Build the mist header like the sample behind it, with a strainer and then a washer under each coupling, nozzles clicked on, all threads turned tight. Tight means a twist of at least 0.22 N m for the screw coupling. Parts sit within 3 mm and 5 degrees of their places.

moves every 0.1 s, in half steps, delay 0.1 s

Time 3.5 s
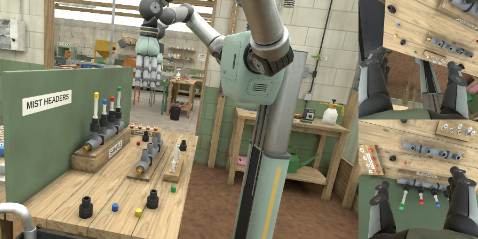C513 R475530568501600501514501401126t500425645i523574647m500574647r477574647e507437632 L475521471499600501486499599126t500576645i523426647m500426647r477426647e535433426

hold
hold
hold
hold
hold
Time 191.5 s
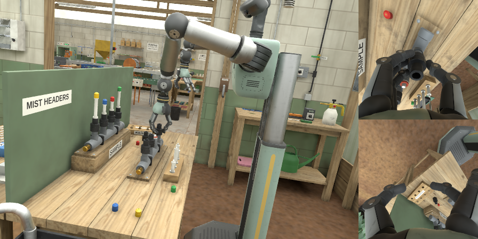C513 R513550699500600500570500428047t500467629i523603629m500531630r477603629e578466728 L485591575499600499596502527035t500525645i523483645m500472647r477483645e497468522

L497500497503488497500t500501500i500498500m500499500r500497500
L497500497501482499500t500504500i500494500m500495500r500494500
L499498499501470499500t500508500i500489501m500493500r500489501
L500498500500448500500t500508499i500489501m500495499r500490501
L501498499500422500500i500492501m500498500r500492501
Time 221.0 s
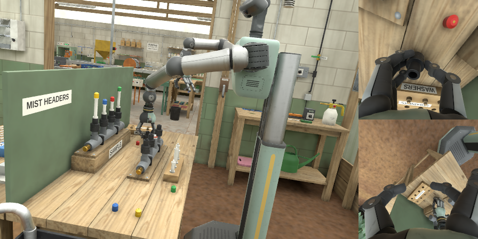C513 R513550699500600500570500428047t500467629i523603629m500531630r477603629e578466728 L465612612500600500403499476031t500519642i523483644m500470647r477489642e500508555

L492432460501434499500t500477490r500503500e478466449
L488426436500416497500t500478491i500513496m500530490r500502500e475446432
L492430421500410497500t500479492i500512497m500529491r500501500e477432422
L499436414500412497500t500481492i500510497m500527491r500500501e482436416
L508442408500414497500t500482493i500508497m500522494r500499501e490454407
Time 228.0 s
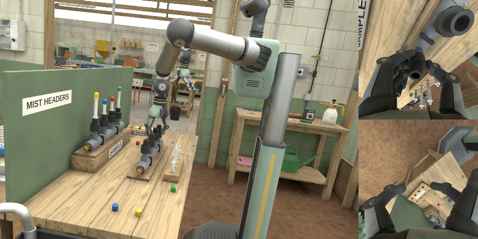C513 R513550699500600500570500428047t500467629i523603629m500531630r477603629e578466728 L483591553498600496592503540034t500524645i523484646m500472647r477484645e501476498

L497500497504494499500t500501500i500498500m500499500
L496500496503490497500t500501500i500498500m500499500r500498500
L497500497503484497500t500503500i500496500m500497500r500496500
L499498499503476500500t500506500i500490501m500494500r500490501
L499498499500462500500t500508500i500488501m500494500r500489502
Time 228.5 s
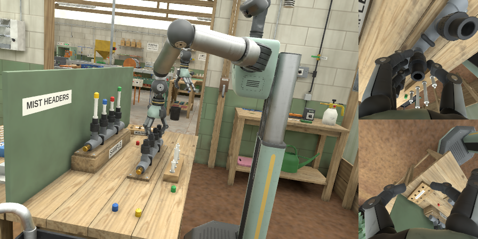C513 R513550699500600500570500428047t500467629i523603629m500531630r477603629e578466728 L482591553500600500586500551042t500528645i523479646m500469647r477479645e502477495

L503500497500434500500t500508500m500497500r500491502
L503500497500410500500t500503500i500494500m500500499r500494501
L503498497500400500500m500502500
L503498497499398501500t500499500m500502500
L501498499499396501500m500503500e500516500
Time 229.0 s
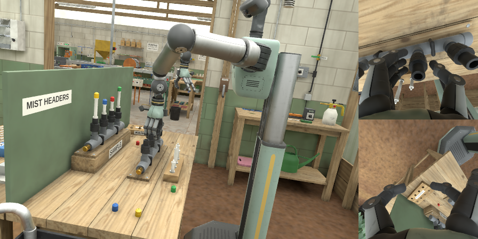C513 R513550698500600500570500428047t500467629i523603629m500531630r477603629e578466728 L482591552500600500523500597049t500533645i523470646m500467647r477470647e502482492

L503498500500398500500m500502500
L501498499500396500500
L503500497497398500500
L501500499497396500500
L503500500500396500500e500512497
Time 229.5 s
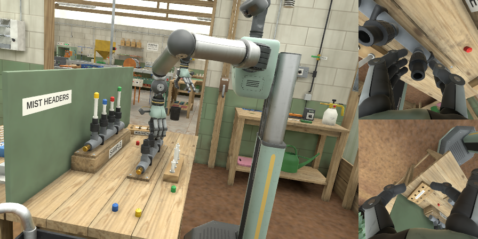C513 R513550698500600500570500428047t500467629i523603629m500531630r477603629e578466728 L482591552501600499433501574047t500533645i523469646m500469647r477469647e503487491

L503498500500396500500
L503498500499396501500
L501500499499398501500
L501498499500398500500
L501498499499398499500e497502506
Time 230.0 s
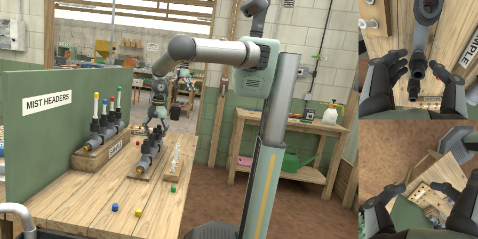C513 R513550699500600500570500428047t500467629i523603629m500531630r477603629e578466728 L482591553500600500401500487047t500533645i523469646m500469647r477469647e504491489

L501498499499396499500e496490507
L501498501499396501500
L503498500499396501500
L501500499500398500500e496496507
L500500497500398500500
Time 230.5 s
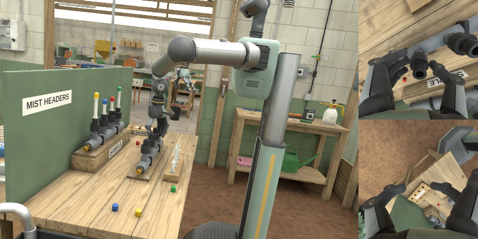C513 R513550699500600500570500428047t500467629i523603629m500531630r477603629e578466728 L482591553501600500455500411047t500533645i523469646m500469647r477469647e504491490

L501498499500398500500e500502500
L501500499499396499500e499504504
Re497502500 L501498499497396500500e497492508
L501500499499398501500
L503500497500398500500e503508494
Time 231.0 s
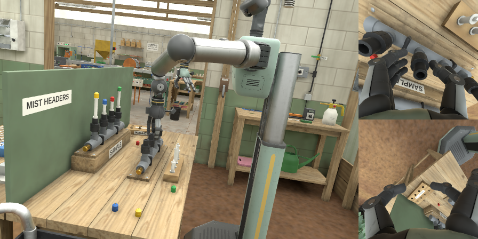C513 R513550699500600500570500428047t500467629i523603629m500531630r477603629e578467728 L482591553501600499548499412047t500533645i523469646m500469647r477469647e503491490

L500496497500398500500e500492500
L501498496499396501500e496494507
L501498499499404501500
L503500500500440500500
L501498499500478500500
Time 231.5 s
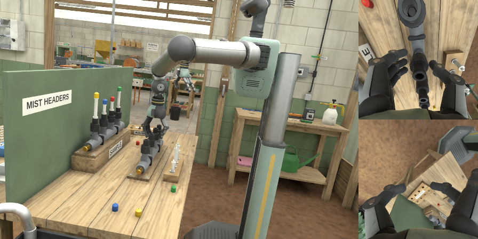C513 R513550699500600500570500428047t500467629i523603629m500531630r477603629e578466728 L482591553500600500597499476047t500533645i523469646m500469647r477469647e504491489

hold
hold
L503500497500504500500t500498500i500501500m500502500r500502500
L506500497500508500500t500495500i500505500m500505500r500506500
L507498496500514500500t500491500i500508500m500509500r500509500
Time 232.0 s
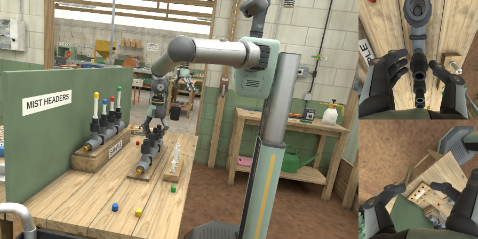C513 R513550699500600500570500428047t500467629i523603629m500531630r477603629e578466728 L482591553501600499597499475044t500532645i523470646m500470647r477471647e504491489

L506498494500518500500t500489500i500511500m500511500r500511500
L506498494500526500500t500495500i500505500m500505500r500506500
L506500494501538499500t500499500i500505500m500500499r500504500e500488500
L506500494501564499500t500493498i500502499m500507498r500503499
L503500494503588500500t500479492i500509497m500516495r500510496
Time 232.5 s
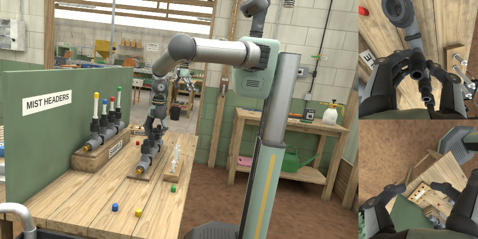C513 R513550699500600500570500428047t500467629i523603629m500531630r477603629e578466728 L483591552501600500583499444035t500524645i523480646m500472647r477481647e504489489

L501500496503600500500t500467483i500515494m500523493r500517493
L500500497500602500500t500466481i500516494m500526491r500516493e493482510
L499498499500602500500t500469483m500529491r500511496
L499498499500604500500t500471485i500512496r500508497
L500498500501604499500i500511496m500528491e494482514
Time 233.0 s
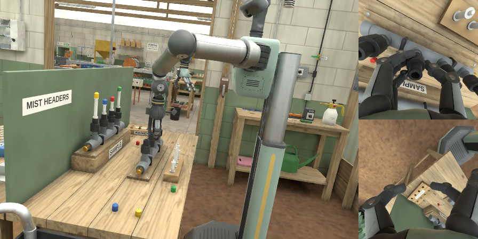C513 R513550698500600500570500428047t500467629i523603629m500531630r477603629e578466728 L482591551500600500503500400030t500520644i523485644m500472647r477489644e503485490

L500498500500602500500t500473487i500510497r500507498
L500498500500602500500m500527492
L501498501500604500500t500474488r500506498e494482514
L501498501500602500500t500475488i500509497m500526492
L501498501500602500500t500476489r500505498
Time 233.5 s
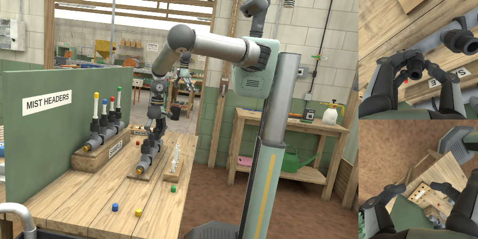C513 R513550699500600500570500428047t500467629i523603629m500531630r477603629e578467728 L481591552501600500420500440030t500520644i523485645m500472647r477489644e502480493

L501500501501604499500i500508497m500525492e494480517
L503500500503604500500t500477490m500524493
L504498501501602501500i500507497r500504499
L504500501501602501500e497500508
L504500499500602500500
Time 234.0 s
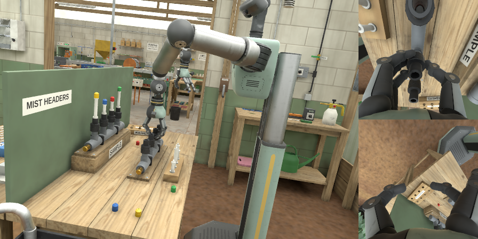C513 R513550699500600500570500428047t500467629i523603629m500531630r477603629e578467728 L481591553501600500405501532031t500520644i523485645m500472647r477488644e501477496

L504498499501602499500t500478491e499504501
L506500500503604500500
L504500499503602500500t500479491m500523493
L504498499501602501500i500506498e499506501
L506500497501602501500r500503498
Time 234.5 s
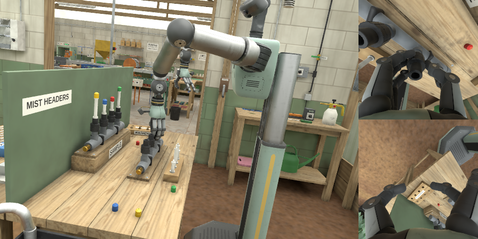C513 R513550699500600500570500428047t500467629i523603629m500531630r477603629e578467728 L482591554501600500471501596031t500520644i523485645m500472647r477488645e501476496

L506500497503604500500
L506500497503604500500e500504500
L504500496503604500500
L504498496501602499500
L504500496500602500500t500477490i500507498m500524493r500504499
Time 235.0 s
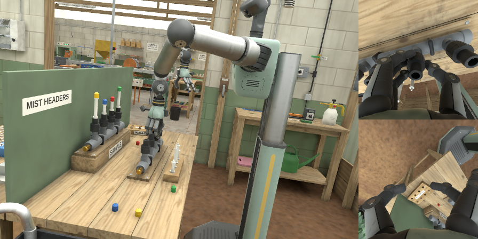C513 R513550698500600500570500428047t500467629i523603629m500531630r477603629e578466728 L483591553501600499563500578031t500520644i523485645m500472647r477488644e501475497

L504500496503594500500
L504498496503560500500
L503500497501522499500
hold
Lt500479491
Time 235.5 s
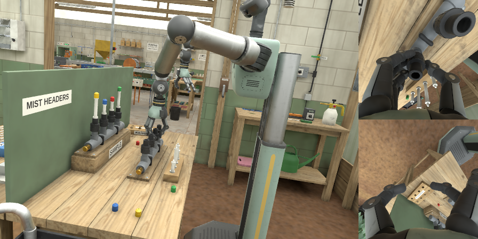C513 R513550698500600500570500428047t500467629i523603629m500531630r477603629e578466728 L483591553500600500590500543031t500520644i523485645m500472647r477488644e501473498

L501500499t500484494i500505498m500518495r500503499
L500500497500498500500t500494499i500502500m500506499r500501500
L499500499500494500500t500501500i500499500m500499500r500499500
L497500497500492500500
L496500496500492500500t500500499i500499500m500499500r500499500
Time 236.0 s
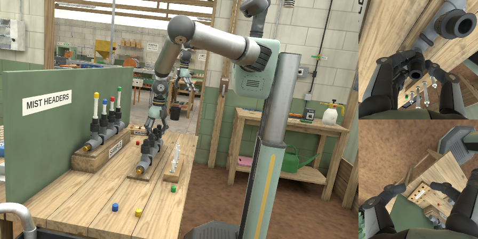C513 R513550699500600500570500428047t500467629i523603629m500531630r477603629e578466728 L483591553500600499589500546035t500523645i523484645m500471647r477488644e501473498

L496500496500490500500t500500499i500498500m500499500r500498500
L496500496500486500500t500501499i500496500m500497500r500496500
L497498497500474500500t500505500i500489501m500494500r500490501
L497498497500460500500t500509500i500487502m500493500r500485502
L499498499500434500500t500509500m500496499r500486501
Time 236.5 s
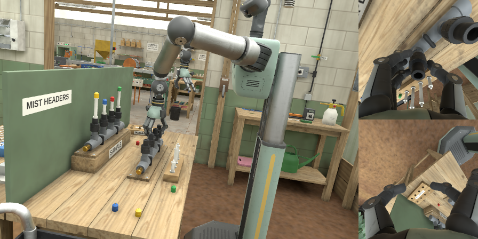C513 R513550699500600500570500428047t500467629i523603629m500531630r477603629e578466728 L482591552501600500578500563045t500528644i523476646m500466647r477479645e501475497

L503498497499410501500m500499499r500491501
L504498499499398501500t500502500i500497500m500502499
L503498497499396501500m500503500r500498501
L503500497499398501500t500499500m500503500e502518490
L501500499499396501500m500503500r500499500
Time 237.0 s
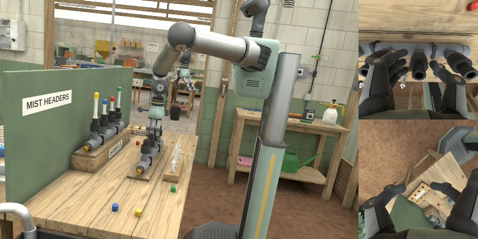C513 R513550698500600500570500428047t500467629i523603629m500531630r477603629e578466728 L482591552500600500498500600049t500534644i523469647m500467646r477470647e502480493

L503500500500396500500
L503498500500398500500
L501498499497396500500e500514494
L501498499497396500500
L503498500499396501500
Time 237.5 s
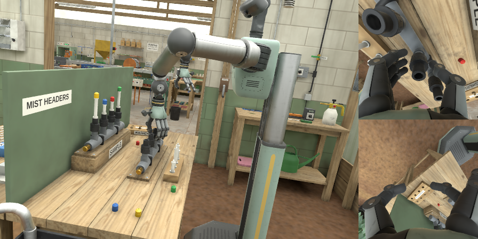C513 R513550698500600500570500428047t500467629i523603629m500531630r477603629e578467728 L482591552501600500416501554047t500533644i523469647m500468646r477469646e503485491

L503498500499398501500e500514497
L501500499500398500500
L500500500500396500500
L501500499500396500500
L501498499499396501500e500512500
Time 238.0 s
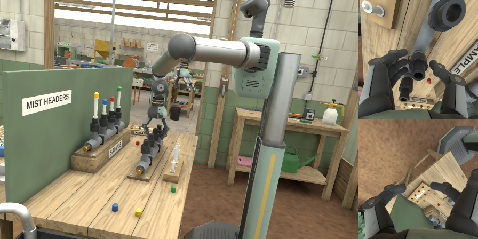C513 R513550698500600500570500428047t500467629i523603629m500531630r477603629e578467728 L482591552500600500408500461047t500533644i523469647m500468646r477469646e504490489

L501498499497396500500
L501498501500398500500e497506506
L503500500500396500500e497496506
L501500499500398500500
L500498500500396500500e500508500
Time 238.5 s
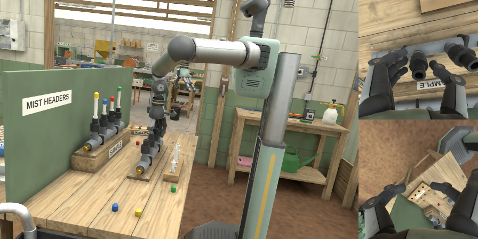C513 R513550699500600500570500428047t500467629i523603629m500531630r477603629e578466728 L482591553500600500480500402047t500533644i523469647m500468646r477469646e504491489

L500498497499396499500e496496507
L501498496497396500500e496492507
L501498499499396501500
L501500499500396500500e500506500
L503498497500396500500e497496506
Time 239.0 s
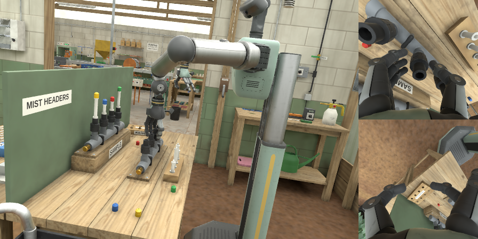C513 R513550699500600500570500428047t500467629i523603629m500531630r477603629e578467728 L482591553501600500570499428047t500533644i523469647m500468646r477469646e504491489

L501498496499396501500
L501500499499402501500e500506500
L501500499500438500500
hold
hold
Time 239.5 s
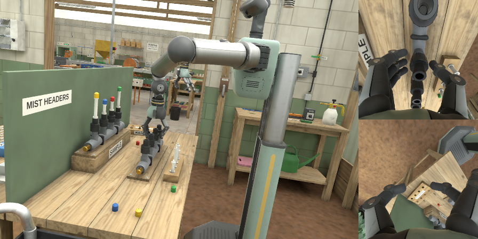C513 R513550699500600500570500428047t500467629i523603629m500531630r477603629e578467728 L482591553501600500599499487047t500533644i523469647m500468646r477469646e504491489

L503500497
hold
hold
hold
L501500499
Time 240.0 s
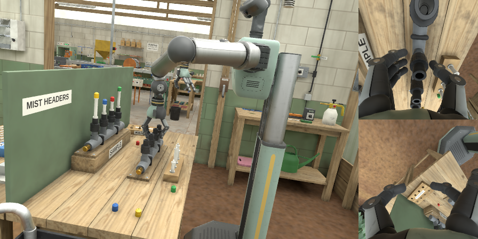C513 R513550699500600500570500428047t500467629i523603629m500531630r477603629e578467728 L482591552501600500599499486047t500533644i523469647m500468646r477469646e504491489

hold
hold
hold
L504498499500504500500t500497500i500503500m500503500r500503500
L506498497500508500500t500494500i500507500m500507500r500507500
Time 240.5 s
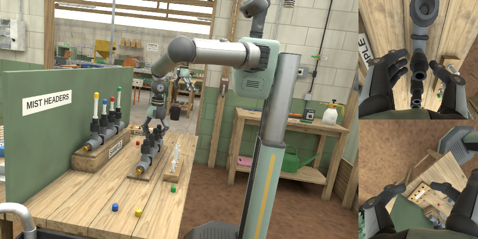C513 R513550698500600500570500428047t500467629i523603629m500531630r477603629e578467728 L482592552501600500599499485047t500533644i523469647m500469646r477470646e504491489

L506500497500512500500t500491500i500510500m500510500r500510500
L506500497500518500500t500489500i500510500m500511500r500510500
L507498496500526500500t500492498i500503499m500503499r500503499
L507498496500538500500t500482493i500507497m500510496r500507497
L504500496500564500500t500471486i500513495m500520493r500513495
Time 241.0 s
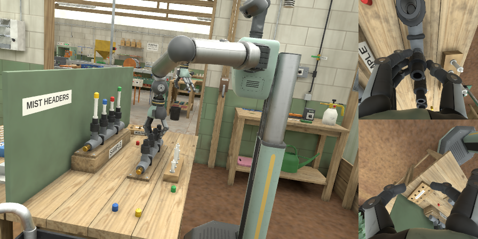C513 R513550699500600500570500428047t500467629i523603629m500531630r477603629e578467728 L483592552501600499593499464034t500523644i523480646m500472647r477480645e504491489

L501500496503590500500t500470485i500514495m500524492r500514495e496484504
L499498496503600500500t500469484i500515495m500530490r500513496
L497498497501604499500i500512496m500532489r500509497
L497498497500602500500
L499498499500604500500t500469484r500507498e494484511
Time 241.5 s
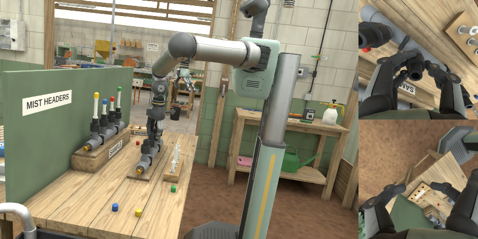C513 R513550698500600500570500428047t500467629i523603629m500531630r477603629e578467728 L483592551500600500529500404031t500520643i523487644m500471647r477489643e504487489

L499498499500606500500
L497498500501602499500e494480511
L499498501501604499500
L499498501500604500500
L501498501500604500500e493478518
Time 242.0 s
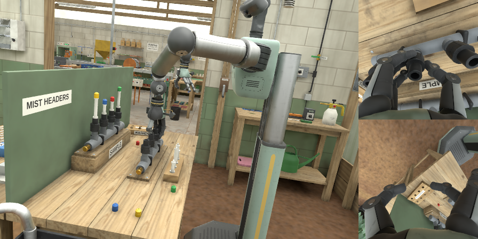C513 R513550698500600500570500428047t500467629i523603629m500531630r477603629e578467728 L481592551501600500437500422031t500520643i523487644m500471647r477489643e503483492

L501498501501604501500
L501498501501606501500
L503498503500604500500e494480517
L504498501500602500500
L504498501500602500500e497500506
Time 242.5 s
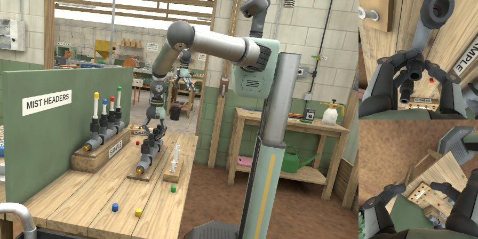C513 R513550699500600500570500428047t500467629i523603629m500531630r477603629e578467728 L481592553500600500400500508031t500520643i523487644m500471647r477489644e501477496

L504498501501604499500
L506498500503604500500t500470485m500533488
L506498500501604501500e499500501
L507498499501604501500
L506498497503604500500e500502500
